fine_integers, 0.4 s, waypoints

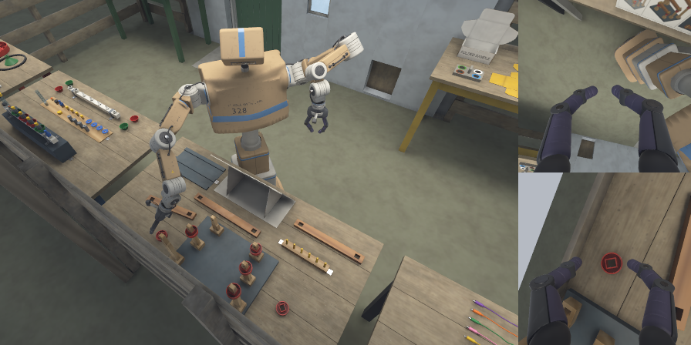R 445 -584 960, -1 -53 -85, -85 45 -28, 69, tips 0 -43 146, 0 43 146. L 307 261 1204, 2 4 -100, -53 -85 -5, 20, tips 0 19 146, 0 -18 147. Base. Camera 1230 -246 2200, -60 14 -79, 27 96 -4
44520,-58379,96017,13434,-24356,6918,6931,0,-4316,14606,0,4274,14649,30749,26092,120357,-29773,8481,-164,2044,0,1873,14576,0,-1831,14680,0,0,0

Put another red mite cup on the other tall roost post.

44832,-58359,94156,17967,-19726,7333,6980,0,-4331,14606,0,4239,14649,30762,26075,120347,-29768,8478,-170,2093,0,1895,14583,0,-1864,14690,-15,-16,1
